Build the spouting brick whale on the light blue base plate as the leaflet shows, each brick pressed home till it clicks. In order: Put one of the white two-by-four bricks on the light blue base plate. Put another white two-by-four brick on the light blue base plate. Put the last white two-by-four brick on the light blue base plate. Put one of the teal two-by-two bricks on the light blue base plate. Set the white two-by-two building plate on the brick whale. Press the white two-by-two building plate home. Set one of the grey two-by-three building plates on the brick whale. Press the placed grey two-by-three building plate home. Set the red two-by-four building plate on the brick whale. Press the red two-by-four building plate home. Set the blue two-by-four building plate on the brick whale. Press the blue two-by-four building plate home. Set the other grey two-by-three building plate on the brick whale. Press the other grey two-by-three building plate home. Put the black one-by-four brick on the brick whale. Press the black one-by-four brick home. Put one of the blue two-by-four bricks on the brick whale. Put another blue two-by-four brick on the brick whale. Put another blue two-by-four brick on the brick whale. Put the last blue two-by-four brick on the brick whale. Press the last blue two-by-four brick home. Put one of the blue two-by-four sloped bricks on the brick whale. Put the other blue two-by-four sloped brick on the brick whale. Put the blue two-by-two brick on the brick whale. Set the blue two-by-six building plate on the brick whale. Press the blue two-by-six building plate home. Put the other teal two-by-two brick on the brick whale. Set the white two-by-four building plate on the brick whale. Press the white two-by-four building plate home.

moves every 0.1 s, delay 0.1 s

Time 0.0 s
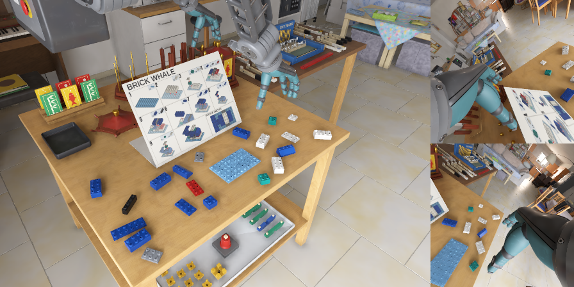C538 R544608447500600500575500566096t515488623i521606624m504606625r487607622e496492380 L493602538499600501425500434096t515512623i521394624m504394625r487393622e411561586

hold
R500497500 L500497500
R500490500e500490500 L500490500e500491500
R500481500e500482500 L500481500e500481500
R500475500e500476500 L501475500e500475500
R500476500e500476500 L500476500e500476500
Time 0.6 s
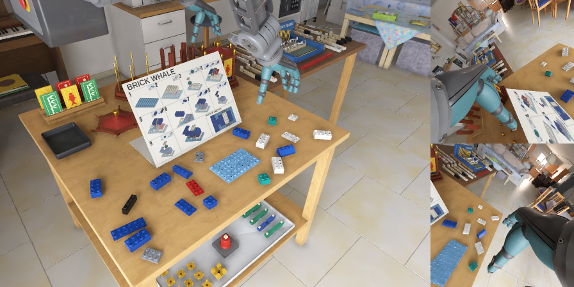C538 R544603447501600500575500566096t515488623i521606624m504606625r487607622e496488380 L493596538499600501425500434096t515512623i521394624m504394625r487393622e411557586

R500479500e501479500 L500479500e500478500
R500486500e502486499 L500486500e499484500
hold
hold
hold
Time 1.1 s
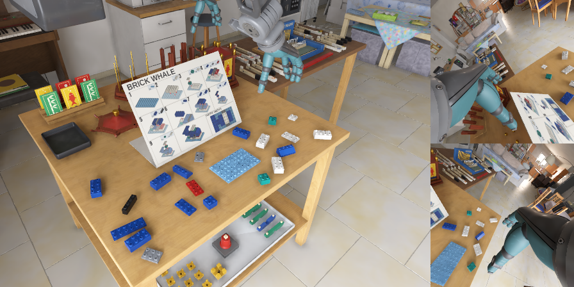C538 R544596447500600500575500566096t515488623i521606624m504606625r487607622e497480380 L493589538499600500425500434096t515512623i521394624m504394625r487393622e411548586

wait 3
Rr500499500
Ri501500500m501500500r500482501
Ri502500500r501452490
Ri502500500m502500500r502438461
Rr502457450
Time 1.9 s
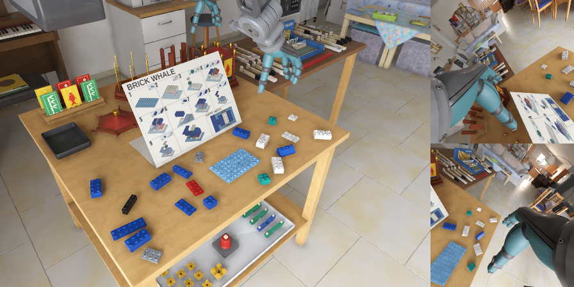C538 R544596447500600500575500566096t515488623i522605624m505606625r488583622e496480380 L493589538499600501425500434096t515512623i521394624m504394625r487393622e411548586

Rr502484462
Rr501498481
Rr500500492
R500501500t500504501i500494501m500495500
R502509501500501500500t500512501i500485501m500488500r500500498
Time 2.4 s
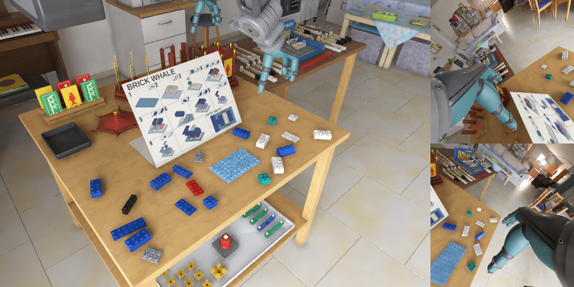C538 R544596447500600500575500566096t515488623i523606624m506606625r490540568e496480380 L493589538499600501425500434096t515512623i521394624m504394625r487393622e411548586

R504520503500503500500t500512501i501486501m500488500
R506532504500507500500t500513500i501489500m500488500
R507539505500510500500t500512500i500489500m500488500
R507542505500512500500t500513500i500489500m500488500
R507543505500513500500t500502500i500501500m500497500
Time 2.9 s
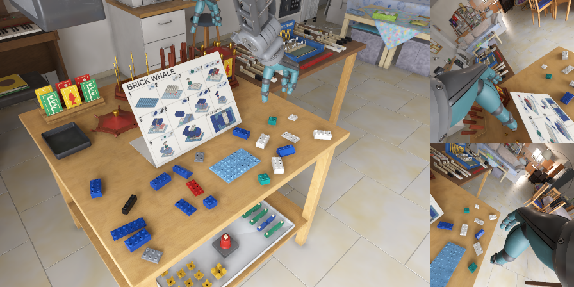C538 R546607448500600500580500560067t515505624i524586626m506589625r490540566e502493377 L493589538499600501425500434096t515512623i521394624m504394625r487393622e411548586

R508543505500513500500t500511499i500497499m500496499r500500499
R508543505500513500500t500502500i500497500m500496500r500501500
R508542505500513499500t500504500i500495500r500500501
R507542505500513499500t500508500i500495500m500495500r500500499
R508542505500513499500t501523496i499489499m500490498r500500497
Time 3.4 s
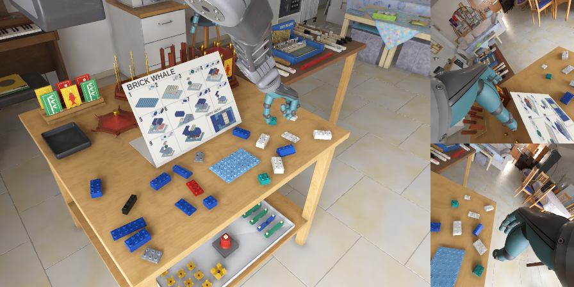C538 R550628451500600500591500541050t515515624i524579626m506580625r490541566e506522374 L493589538499600501425500434096t515512623i521394624m504394625r487393622e411548586

R508542505500513500500t500499500i500501500m500499500r500499500
R508542505500512500500i500504500m500503501r500500501
R507543505500512500500
R507543505500513500500
R507542505500513500500t500498500
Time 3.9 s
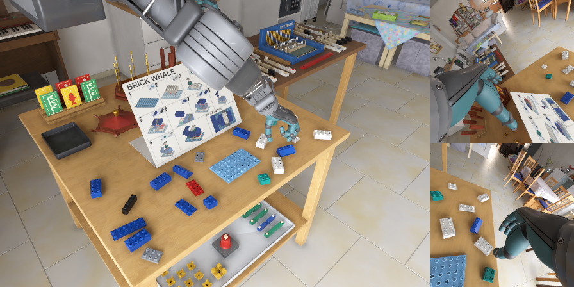C538 R554650454500600500598500520046t515517624i524578625m506578625r490540566e503549378 L493589538499600501425500434096t515512623i521394624m504394625r487393622e411548586

R506538504499511499500
R504533503499509499500
R502524501
R502516501500502500500
R501508500
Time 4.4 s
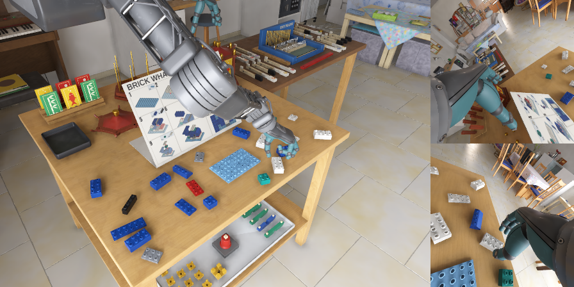C538 R557667456500600500600500503048t515516624i524578625m506578626r490540566e498568387 L493589538499600501425500434096t515512623i521394624m504394625r487393622e411548586

hold
hold
hold
hold
R502508501t500503500i500499500m500498499
R504515502500499500500t501512499i500494500m500494499r500500498
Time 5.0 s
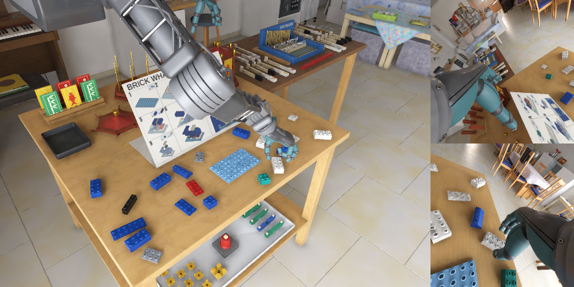C538 R557670456500600500600500503048t515516624i524578625m506578626r490540566e497569389 L493589538499600501425500434096t515512623i521394624m504394625r487393622e411548586

R502518502t500505500i500498500m500497500r500499500
R501514501t501514498i499493499m500493499r500500498
R500510500t499495500i500501500m500501500r500500501
R501506500
Rt499491501
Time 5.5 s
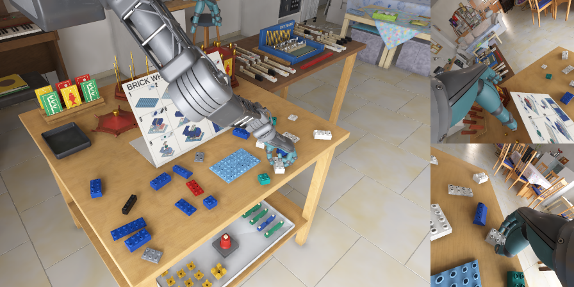C538 R558676456500600500600500504031t516526623i523573625m506572625r490540564e496573392 L493589538499600501425500434096t515512623i521394624m504394625r487393622e411548586

Rt500496501r500500501
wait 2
Rt500506500i500496500m500496500
hold
Rt500506499i500495500m500496500
Rt500505499i500496500m500496500
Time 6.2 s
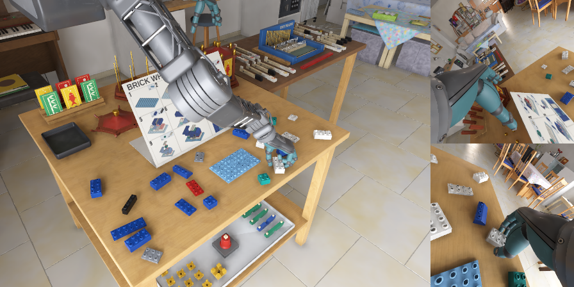C538 R558677456500600500600500504036t515522625i523573625m506572625r490540566e496574393 L493589538499600501425500434096t515512623i521394624m504394625r487393622e411548586

Rt500504500i500496500m500496500
Rt500499500i500495500m500496500
Rt500501500i500499500m501500500
Rt500504499r500500498
R499498500t501506499i500499500m500499500r500500497
